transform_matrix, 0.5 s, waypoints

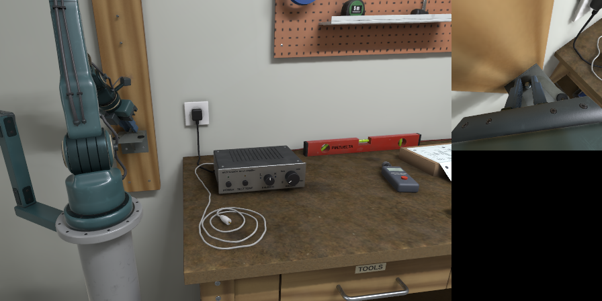R 331 221 998, 63 12 -77, 19 -98 0, 19. Camera -396 -538 1271, 82 46 -34, 48 -88 -3
matrix: 0.754 0.189 0.629 0.331 0.144 -0.982 0.122 0.221 0.640 -0.002 -0.768 0.998; gripper: 0.019

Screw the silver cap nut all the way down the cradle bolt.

matrix: 0.547 0.703 0.455 0.331 0.538 -0.711 0.453 0.221 0.641 -0.003 -0.767 0.999
